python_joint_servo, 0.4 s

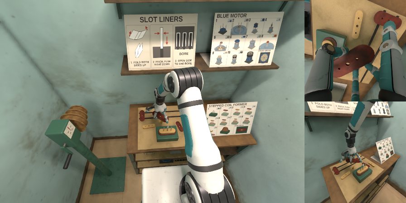R joints -8 49 95 0 36 45, 621 84 977, 1 0 -100, 80 -59 1, 56, tips 0 -40 146, 100 -33 140, 20 29 146, -18 27 146, -95 -31 142. Torso joints 860. Base. Camera 22 182 1805, 67 -5 -74, -7 -100 0
arm.servo_j([-0.147, 0.848, 1.657, 0.000, 0.625, 0.784])
arm.gripper.move(0.056)
arm.move_thumb(0.000, -0.040, 0.146)
arm.move_index(0.100, -0.033, 0.140)
arm.move_middle(0.020, 0.029, 0.146)
arm.move_ring(-0.018, 0.027, 0.146)
arm.move_little(-0.095, -0.031, 0.142)
torso.move(0.860)
base.move(0.000, 0.000, 0.000)

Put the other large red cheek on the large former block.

arm.servo_j([-0.100, 0.671, 1.956, -0.003, 0.515, 0.246])
arm.gripper.move(0.042)
arm.move_thumb(0.000, -0.021, 0.138)
arm.move_middle(0.014, 0.015, 0.140)
arm.move_ring(-0.013, 0.011, 0.140)
arm.move_little(-0.089, -0.029, 0.145)
